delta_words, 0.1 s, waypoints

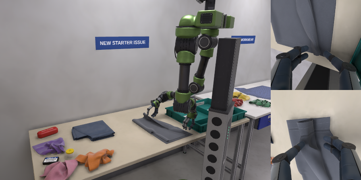R 149 756 1749, -41 90 -16, 75 43 50, 49, tips 0 -38 146, 12 28 147, -12 28 147. L 434 757 1480, -30 94 -18, 81 34 48, 40, tips 0 30 146, 12 -28 146, -12 -28 146. Base. Camera 815, 0 28 96, 100 0 0

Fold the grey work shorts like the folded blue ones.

R right 8 up 32 near 1 tipaway 4 cw 1 tipright 6 open 6t500497499i500503500m500503500 L left 1 up 31 away 9 tipaway 4 tipright 5 open 7t500502500i500497500m500497500 B500500500
